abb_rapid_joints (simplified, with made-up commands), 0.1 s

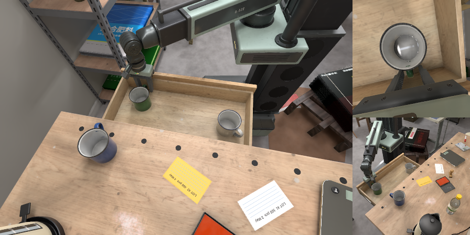R joints -31 90 0 -90 131, 574 310 40, 0 0 -100, 98 -19 0, 46. Torso joints 518. Camera 352 841 710, 8 -48 -87, -100 -6 -7
MoveAbsJ [-30.7,90.1,-0.2,-90.2,131.5], v10, fine, tool0;
g_MoveTo 46.5;
Set_torso [517.6];

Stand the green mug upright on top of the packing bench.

MoveAbsJ [-30.7,90.0,-0.3,-90.0,131.5], v20, fine, tool0;
g_MoveTo 6.5;
